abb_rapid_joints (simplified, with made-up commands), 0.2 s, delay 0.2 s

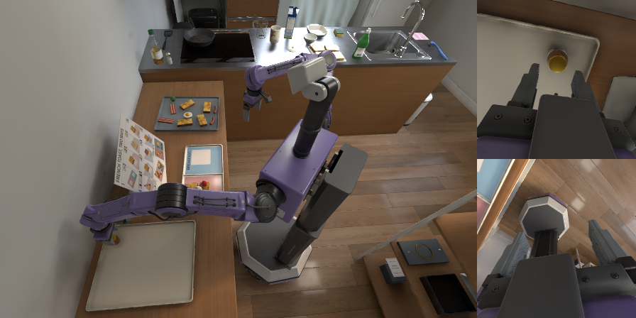R joints 151 53 54 123 -20 -105 91, 379 -190 278, 0 0 -100, 0 -100 0, 94. L joints 124 36 -13 59 6 -60 23, 551 607 77, 10 8 -99, 64 -77 0, 52. Torso joints 669. Base. Camera -46 565 1044, 33 -50 -80, -82 -57 2
T_ROB_R: MoveAbsJ [150.9,52.6,54.4,122.8,-20.0,-105.3,91.0], v10, fine, tool0;
T_ROB_R: g_MoveTo 94.0;
T_ROB_L: MoveAbsJ [124.3,35.8,-13.4,58.6,6.5,-60.2,23.4], v10, fine, tool0;
T_ROB_L: g_MoveTo 51.5;
Set_torso [668.6];
Set_base [0.0,0.0,0.0];

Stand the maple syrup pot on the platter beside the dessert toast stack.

T_ROB_R: MoveAbsJ [150.9,52.5,54.4,122.7,-20.0,-105.3,91.0], v10, fine, tool0;
T_ROB_L: MoveAbsJ [121.0,36.5,-11.7,54.7,7.2,-60.8,22.9], v80, fine, tool0;
